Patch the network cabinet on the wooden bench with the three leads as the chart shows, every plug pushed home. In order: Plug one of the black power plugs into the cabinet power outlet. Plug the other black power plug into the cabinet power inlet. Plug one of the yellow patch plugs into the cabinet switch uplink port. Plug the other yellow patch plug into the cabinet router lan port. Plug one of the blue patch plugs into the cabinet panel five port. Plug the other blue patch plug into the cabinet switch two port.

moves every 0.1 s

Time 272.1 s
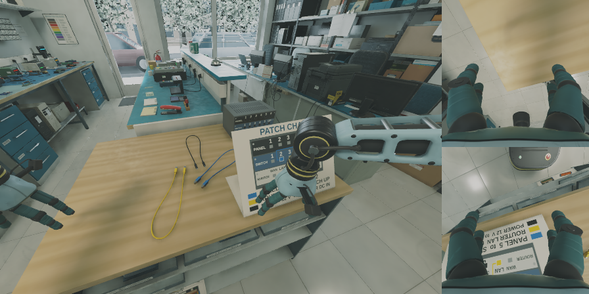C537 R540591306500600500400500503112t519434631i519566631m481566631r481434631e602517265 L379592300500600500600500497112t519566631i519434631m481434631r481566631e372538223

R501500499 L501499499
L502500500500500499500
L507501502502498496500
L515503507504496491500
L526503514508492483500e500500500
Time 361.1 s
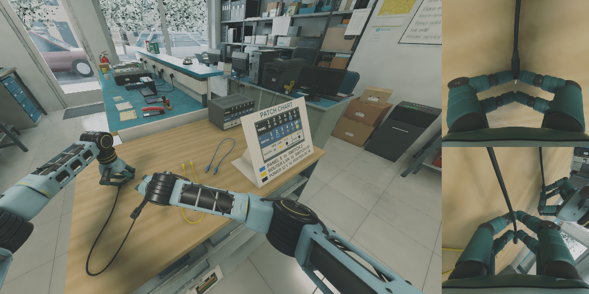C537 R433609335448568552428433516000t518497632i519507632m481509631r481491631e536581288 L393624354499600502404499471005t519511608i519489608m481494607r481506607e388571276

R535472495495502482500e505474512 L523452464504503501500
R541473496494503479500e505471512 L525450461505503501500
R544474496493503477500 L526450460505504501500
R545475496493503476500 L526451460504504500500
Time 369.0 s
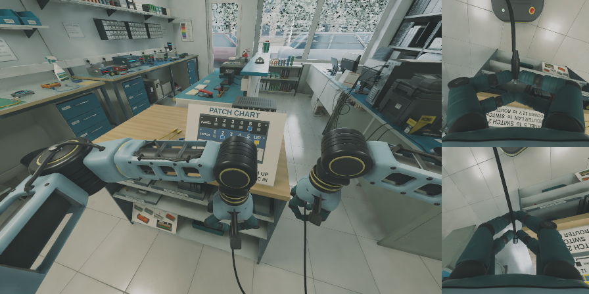C537 R553594304506599509415500552000t518497632i519507632m481509631r481491631e616548261 L503594296500600505400500503005t519511608i519489608m481494607r481506607e427549300

B496435538
B496437537
B496440536
B496442535
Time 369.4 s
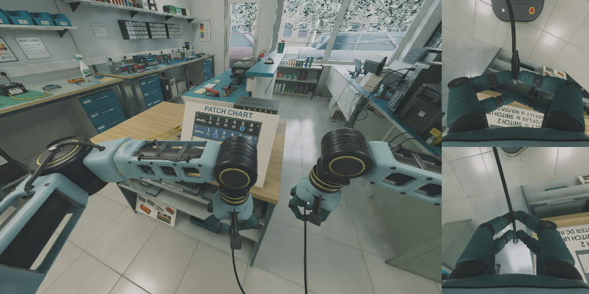C537 R553594304506599509415500552000t518497632i519507632m481509631r481491631e615548261 L503594296500600505400499503005t519511608i519489608m481494607r481506607e427549301

B496443533
B496445532
B497448531
B497451529
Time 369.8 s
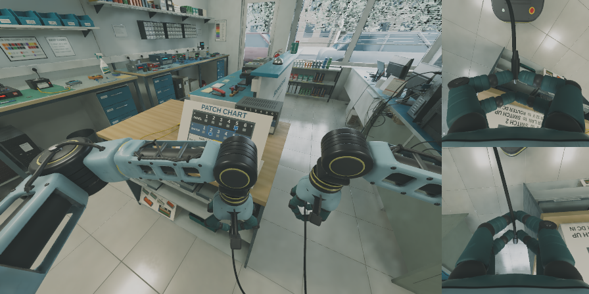C537 R553594304506599509415500552000t518497632i519507632m481509631r481491631e615548261 L503594296500600505400499503005t519511608i519489608m481494607r481506607e427549301

B497454528
B497456526
B497459524
B497462522
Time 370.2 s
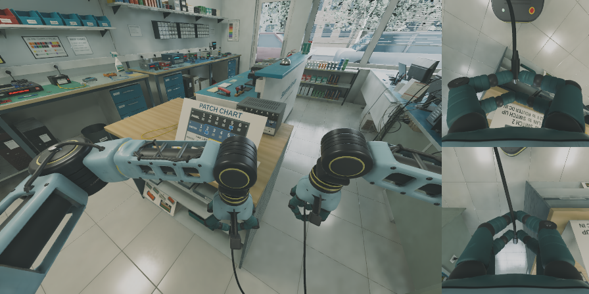C537 R553594304506599509415500552000t518497632i519507632m481509631r481491631e615548261 L503594296500600505400500503005t519511608i519489608m481494607r481506607e427549300

B497465521
B497468519
B498471517
B498475515
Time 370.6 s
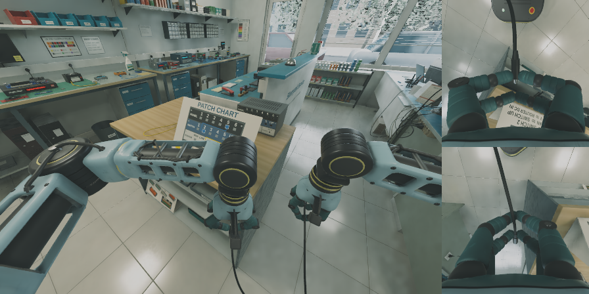C537 R553594304506599509415500552000t518497632i519507632m481509631r481491631e615548261 L503594296500600505400500503005t519511608i519489608m481494607r481506607e427549300

B498478513
B498482511
B499485509
B499489507
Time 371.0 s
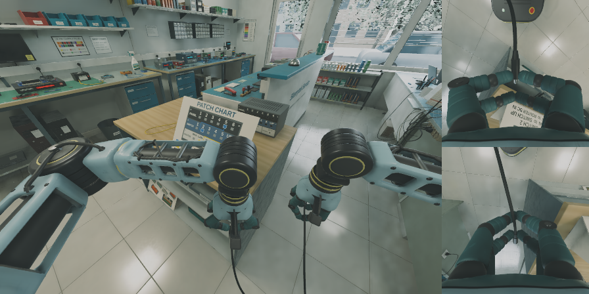C537 R553594304506599509415500552000t518497632i519507632m481509631r481491631e615548261 L503594296500600505400499503005t519511608i519489608m481494607r481506607e427549300

B499492505
hold
B500497502
B502492506
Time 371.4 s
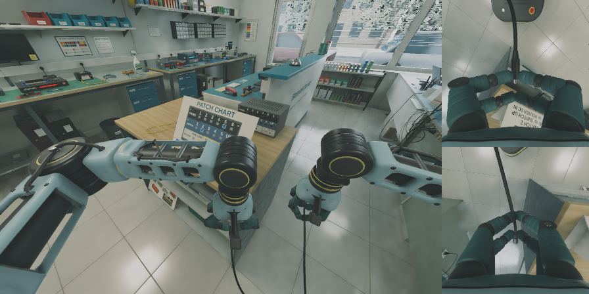C537 R553594304506599509415500552000t518497632i519507632m481509631r481491631e615548261 L503594296500600505400500503005t519511608i519489608m481494607r481506607e427549300

B505483514
B507474522
B509465529
B512457535
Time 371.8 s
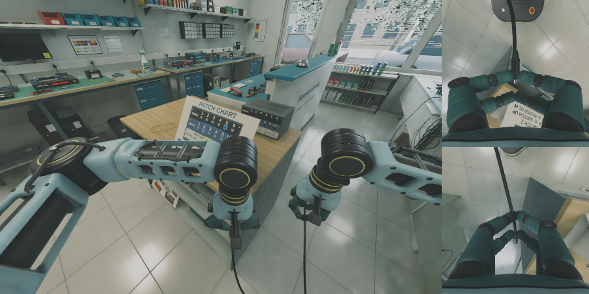C537 R553594304506599509415500552000t518497632i519507632m481509631r481491631e616548261 L503594297500600505400500503005t519511608i519489608m481494607r481506607e428549300

B514450541
B516445546
B518441550
B519438552
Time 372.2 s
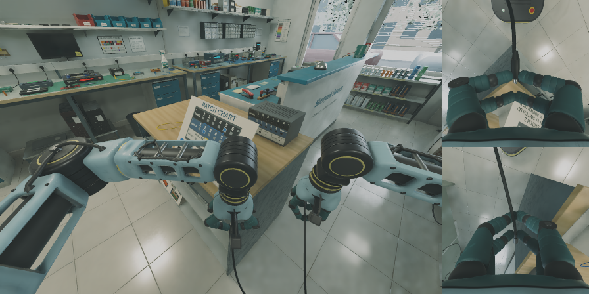C537 R553594304506599509415500552000t518497632i519507632m481509631r481491631e616548262 L503594297500600505400500503005t519511608i519489608m481494607r481506607e428549301

B519436552
B518437552
B518439551
R498499499500500500500 B517442549
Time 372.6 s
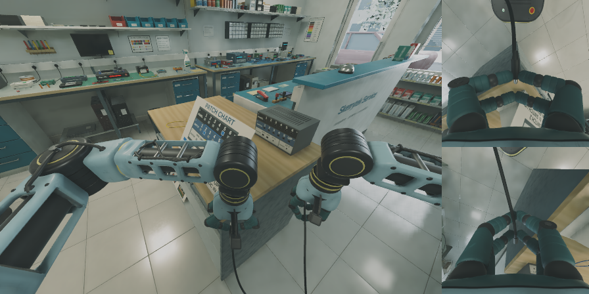C537 R553594304506599509415500552000t518497632i519507632m481509631r481491631e615548261 L503594296500600505400499503005t519511608i519489608m481494607r481506607e427549301

B516446545
B514453539
B511460533
B509467527
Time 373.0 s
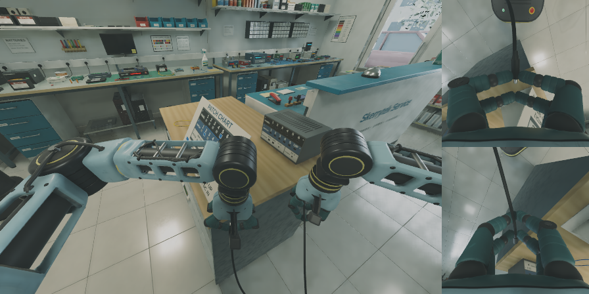C537 R553594304505599509415500552000t518497632i519507632m481509631r481491631e615548261 L502594296500600505400499503005t519511608i519489608m481494607r481506607e426549300

B506476520
B504486512
hold
hold
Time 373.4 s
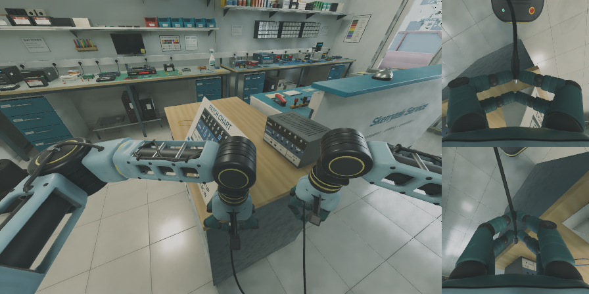C537 R553594304505599509415500552000t518497632i519507632m481509631r481491631e615548261 L502594296500600505400499503005t519511608i519489608m481494607r481506607e426549300

hold
hold
hold
hold
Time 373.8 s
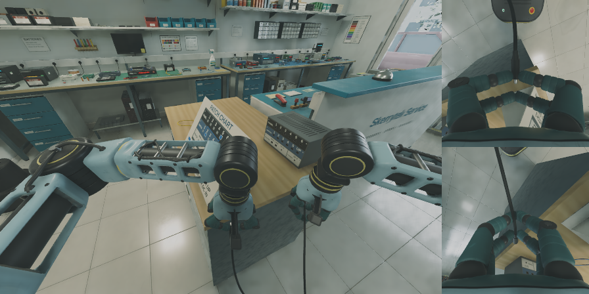C537 R553594304506599509415500552000t518497632i519507632m481509631r481491631e616548261 L503594296500600505400500503005t519511608i519489608m481494607r481506607e428549300

hold
hold
hold
hold
